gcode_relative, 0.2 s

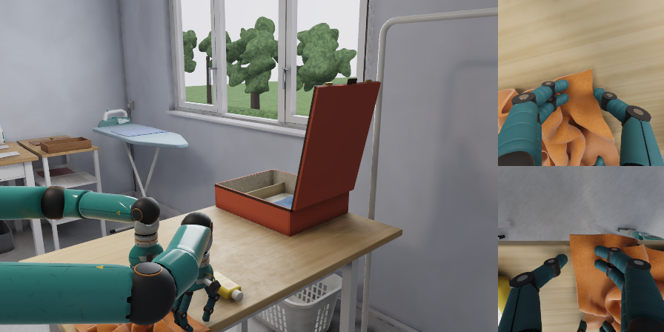R 566 -205 22, -6 -1 -100, -100 -7 6, 40, tips 0 -29 145, 12 28 147, -12 28 147. L 531 -19 22, -5 2 -100, 96 -26 -6, 36, tips 0 27 146, 12 -26 147, -12 -26 147. Base. Camera 106 -956 624, 62 74 -25, 76 -65 -1

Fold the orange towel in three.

T1 G91 G1 X0.0 Y0.0 Z0.0 A0.0 B0.0 C0.0 S40.1
T2 G91 G1 X2.9 Y-0.5 Z0.0 A0.0 B0.0 C0.0 S36.8
